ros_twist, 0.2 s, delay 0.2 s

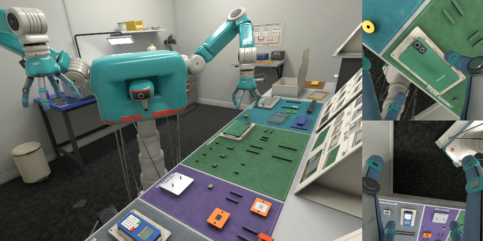R 370 -296 289, 1 0 -100, 0 100 0, 126, tips 0 -73 123, 72 0 123, 0 72 123, -72 0 123. L 264 438 122, 1 1 -100, 80 60 1, 80, tips 0 47 123, 96 0 109, 0 -47 123, -96 0 109. Base. Camera 1065 -90 447, -89 24 -39, 29 95 -7

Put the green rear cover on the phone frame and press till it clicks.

finished: true
